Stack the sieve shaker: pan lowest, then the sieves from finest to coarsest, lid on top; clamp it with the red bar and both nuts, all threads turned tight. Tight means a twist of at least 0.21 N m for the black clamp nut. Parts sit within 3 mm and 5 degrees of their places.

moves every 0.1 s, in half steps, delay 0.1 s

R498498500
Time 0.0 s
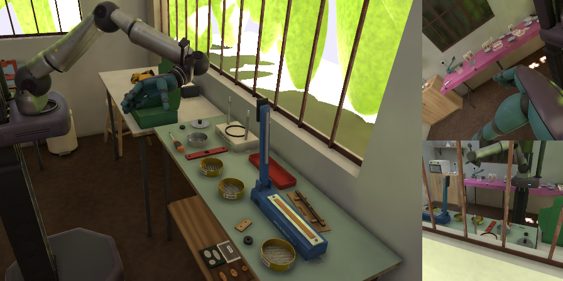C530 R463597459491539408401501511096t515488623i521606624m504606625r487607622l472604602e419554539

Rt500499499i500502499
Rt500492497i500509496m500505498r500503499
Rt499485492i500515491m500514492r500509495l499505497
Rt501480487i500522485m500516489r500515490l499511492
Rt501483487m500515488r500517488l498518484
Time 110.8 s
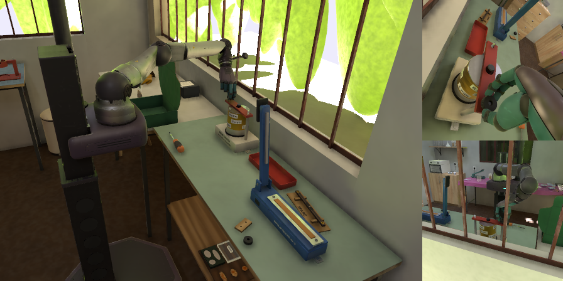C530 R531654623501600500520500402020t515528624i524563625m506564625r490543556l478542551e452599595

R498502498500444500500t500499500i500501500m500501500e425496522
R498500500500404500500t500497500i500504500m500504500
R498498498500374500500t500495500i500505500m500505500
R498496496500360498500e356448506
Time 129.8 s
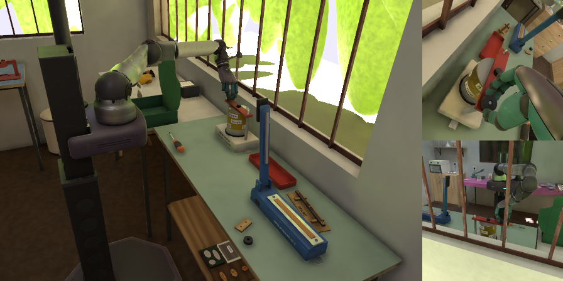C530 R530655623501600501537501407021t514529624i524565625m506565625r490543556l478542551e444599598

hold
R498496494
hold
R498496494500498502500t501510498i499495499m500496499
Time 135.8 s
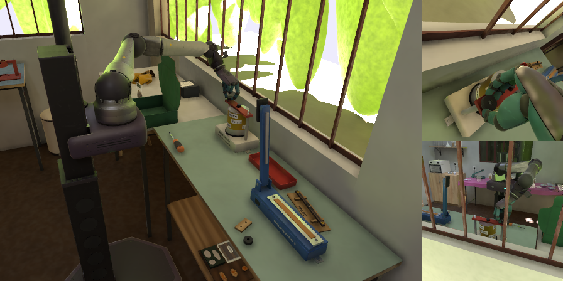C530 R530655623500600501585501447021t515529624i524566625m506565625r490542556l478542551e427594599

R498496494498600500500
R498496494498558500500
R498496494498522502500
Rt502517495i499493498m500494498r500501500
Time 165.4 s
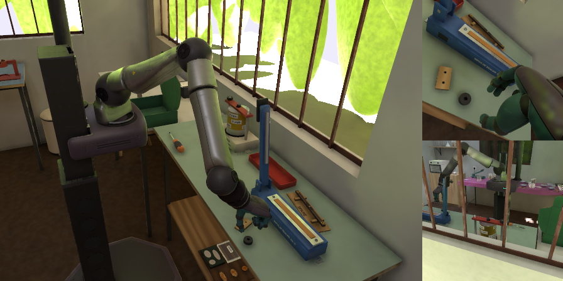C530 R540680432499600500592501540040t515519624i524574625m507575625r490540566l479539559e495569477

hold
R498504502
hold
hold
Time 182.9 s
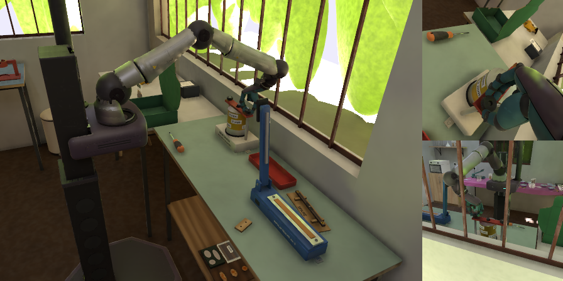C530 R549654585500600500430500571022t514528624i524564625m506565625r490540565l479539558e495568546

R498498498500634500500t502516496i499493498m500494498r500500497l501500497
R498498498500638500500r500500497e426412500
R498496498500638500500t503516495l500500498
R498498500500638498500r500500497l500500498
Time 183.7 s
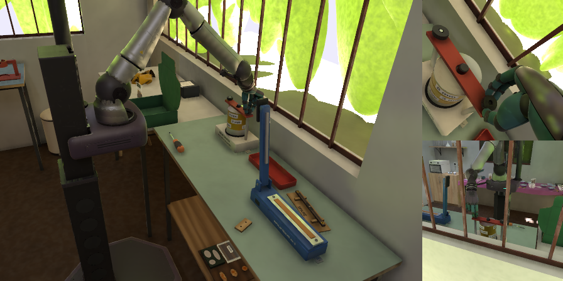C530 R549654585499600500567501574021t515529624i524565625m506565625r490540558l479540553e472543548

R498500498498602498500i498492498r499501499l500501499e396542639
R500500498498596498500
R500500500498594498500
R500498500498594498500t501514496i498490497m500493497r500501499l500501499
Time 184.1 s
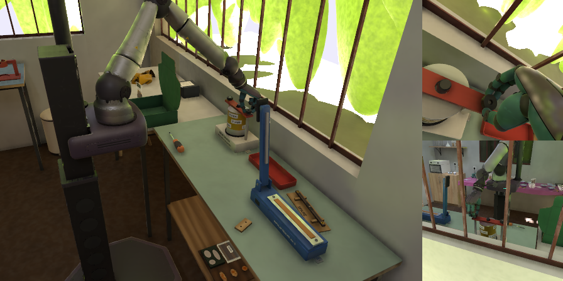C530 R549655585498600501597502525021t516530624i524566625m506565625r490541557l478541552e457546567

R500496500498596498500
R500496500496604498500
R500496500496614500500e460690583
R500496500496624500500
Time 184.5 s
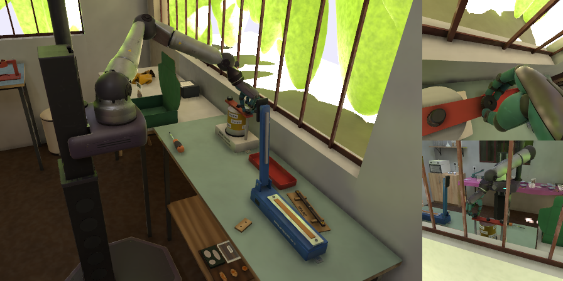C530 R549655585499600501595502469021t515529624i524564625m506565624r490542556l478542551e440572591

R500496498498632500500i499492498r500501500
R498498496498636500500e584596499
R498498496498638500500
R498498496496616502500t504515496
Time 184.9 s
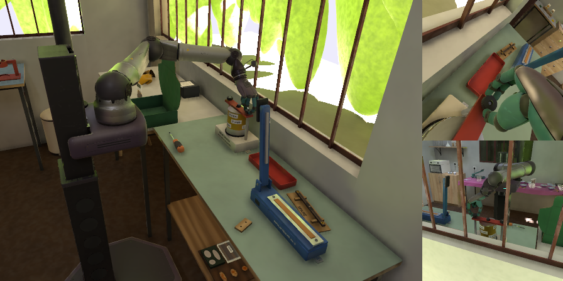C530 R549654585500600502550502413021t514529624i524564625m506565624r490543556l478542551e443595597

R498496496498574502500
R498496496498534502500
hold
hold
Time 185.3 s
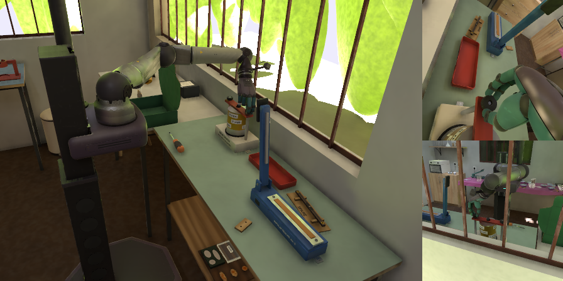C530 R549654585500600500511500401021t514529624i524564625m506565624r490543556l478542551e456600594

hold
R498496496500494500500t502512497i499494498m500496499
R498498496500482500500t501504499i500498499m500498499
R498498498502446500500t500499500i500501500m500501500e445492518
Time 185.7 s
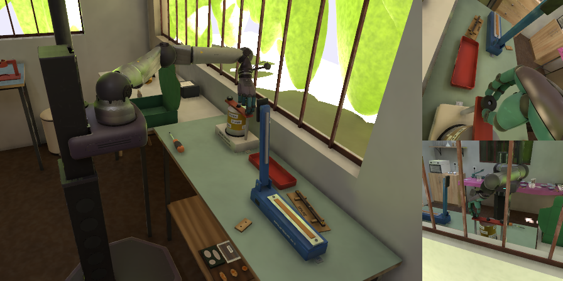C530 R549654585500600500511500401021t515528624i524564625m506565625r490543556l478542551e457600594

R500498498502408500500t500497500i500503500m500503500
R498496498500378500500t499497500i500504500m500504500e395460523
R498498498500366500500
R498498496498366498500i500503500r500500501l500500501e432404494
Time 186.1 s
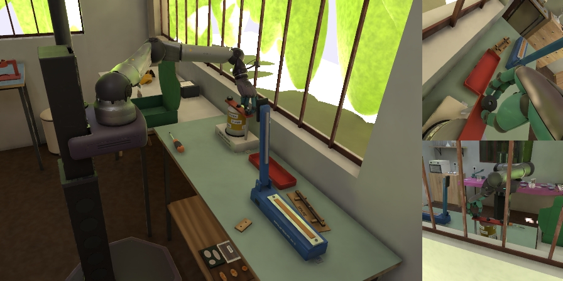C530 R549654585499600501558502418028t515525624i525568625m506568624r490543556l478542551e446596597

R498500496500372498500t500499500r500499502l500498504
R498500494500382496500i499501500r500498506l500499503
R498500494500394498500m500501501r500499504l501498505e546332417
R498500496500402498500l500500503
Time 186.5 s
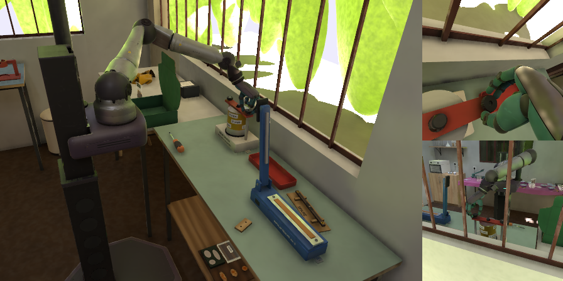C530 R549655585498600501595502469030t515524624i524570625m506569624r490542559l478541554e439577593

R498498496500406498500r500500502l500500503
R498496498502406498500l500500502e617362332
R500492498502406498500r500500502
R500490500502398498500r500500502
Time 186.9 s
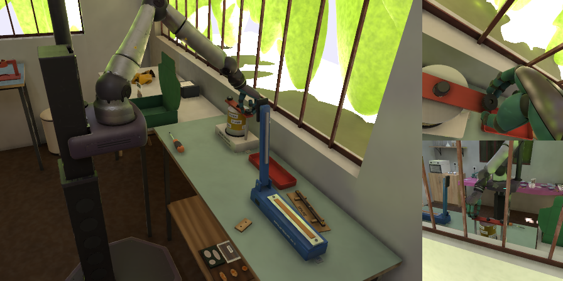C530 R549655585498600499596502530031t515524624i524570625m506570625r490541563l478540558e453550572

R500490500502388498500r500500502l501500501
R500492500502376498500
R502494500504368498500r500499501e588530437
R500498498504362500500r500499501l500499501
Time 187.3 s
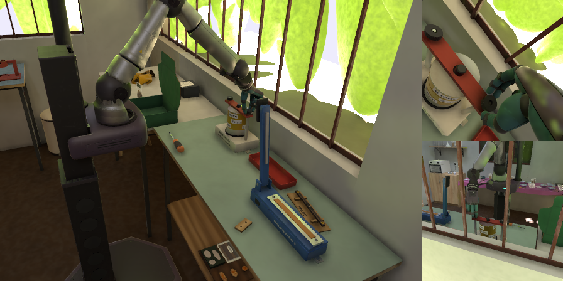C530 R549654585500600498560501580031t515524624i524570625m506570625r490541565l479540559e470542550

R498500496502360502500
R498502494500360502500r500500501
R498502492500360502500e584592499
R498502494500360502500e578604512
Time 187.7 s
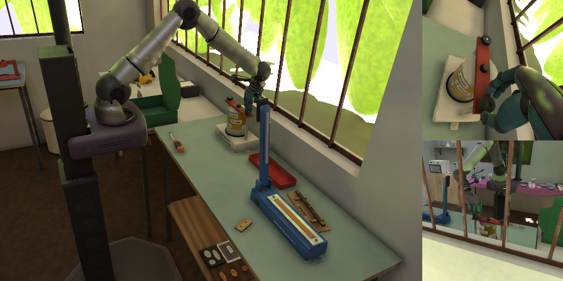C530 R550654586501600500495501600032t515523624i524570625m506570625r490540566l478539560e484551544

R496502494498360504500
R496502494498384504500
R496502492498426502500
hold
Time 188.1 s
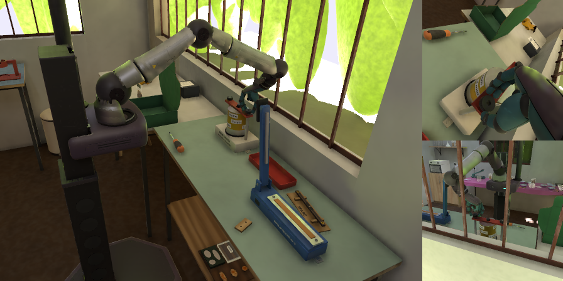C530 R550654585501600500423500563032t515523624i524570625m506570625r490540566l478539560e495567546

hold
hold
hold
hold
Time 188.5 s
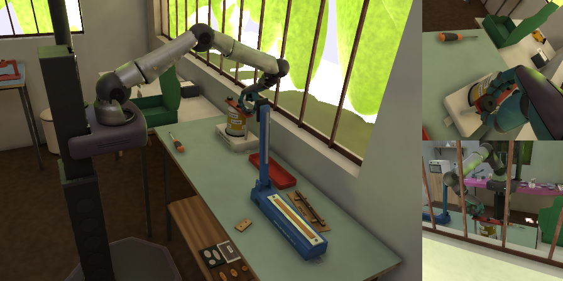C530 R549654585501600500417500556031t515523624i524570625m506570625r490540566l478539560e496570547

hold
R498498498500502500500t500505500i500496500m500495500
R498498498500506500500
R498498498500510500500i500496500m500495500
R498498498500522500500t500501500i500501500m500499500
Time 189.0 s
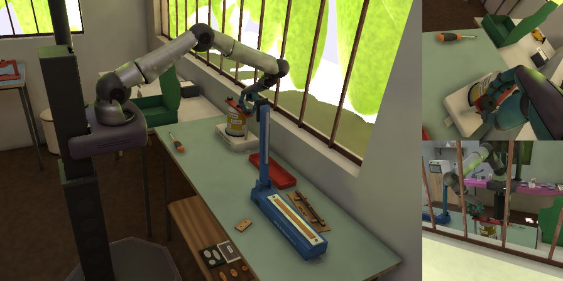C530 R549654585500600500418500557026t515526624i524567625m506567626r490540566l478539560e496570547

R498500498500556500500t501507498i500498499m500497498r500500499l501500499
R498500498500594500500t501513496i499495498m500494497r500500497l501500497e466432485
R498498498502622500500t502517495i499493498m499492497
R498496498502634500500r500500497l501500497
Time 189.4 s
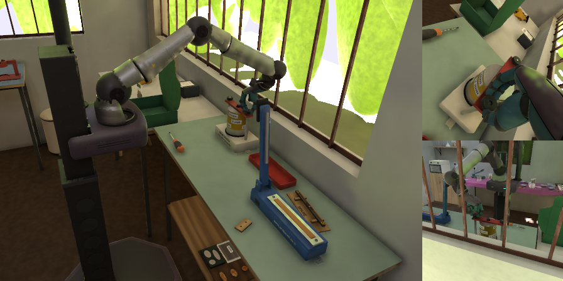C530 R550655585500600499442501582022t514528624i524565624m507565625r490540564l479539558e494564545

R498496498502638500500i499494499r500500497l501500497e426412498
R498498498502640500500r500500497
R498498500500640500500r500500497l500500498
R498498498500638500500r500500497l500500498
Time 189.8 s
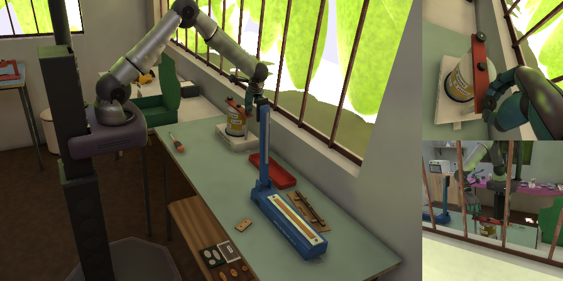C530 R549655585500600500516500599021t514528624i523565625m506564625r490540561l480539555e483550544

R498498498500630498500e417460547
R498498498500622498500
R496500498500612498500i499494498r500501498l500501499
R498500498500604500500
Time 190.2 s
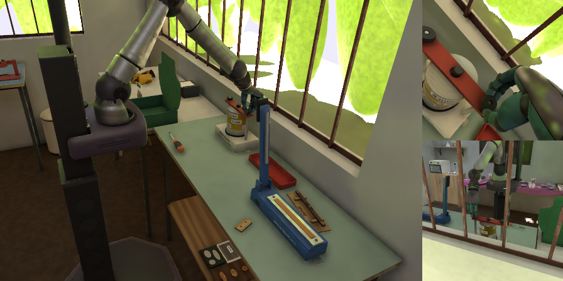C530 R549655585499600500578501563021t514529624i523565625m506564625r491540558l479539553e470542550

R498500498500596498500
R498498498498592498500i499493498r499501499l500501499
R500498500498592498500e371660678
R500496500498594498500
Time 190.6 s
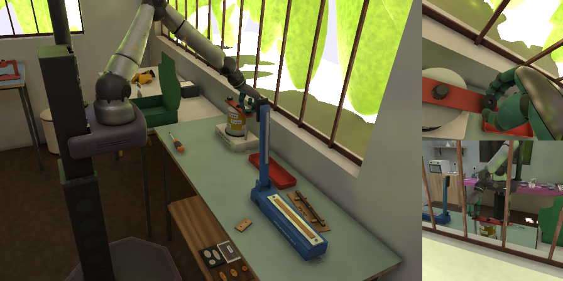C530 R549655585499600501599501513021t515529624i524566625m506564625r490541557l479541552e453550573

R500496500498602498500r500502499l500501499
R500496500498612498500
R500496500498622498500e494668554
R500496500498630498500
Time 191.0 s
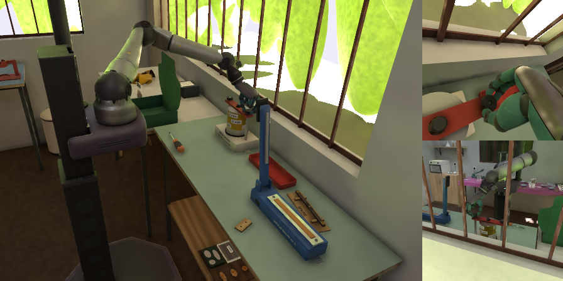C530 R549655585499600501590501457021t514529624i524565625m505564625r490543556l478542551e438579594

R500498498498636498500e574604504
R500498498498638500500
R498496496498624500500
R498496496498584500500
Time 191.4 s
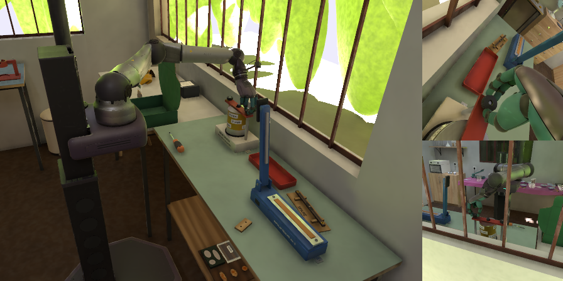C530 R549655585501600501536501407021t514529624i524565625m505565625r490543556l478542551e446598597

hold
hold
hold
hold
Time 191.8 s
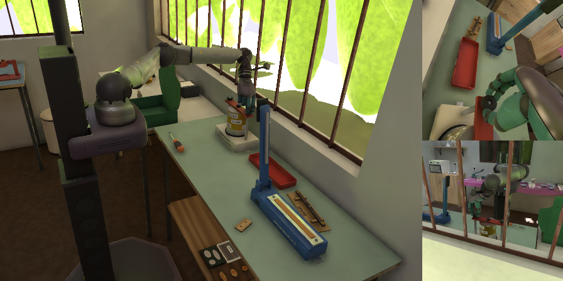C530 R549655585501600500510500400021t514529624i524565625m505565625r490543556l478542551e456600594

R500496496500494502500t503512497m501495498
R500496496500482502500t501505499i500497499m500498499e488508506
R500498496500446500500t500499500i500501500m500501500
R500498498500408500500t500498500i500503500m499503500
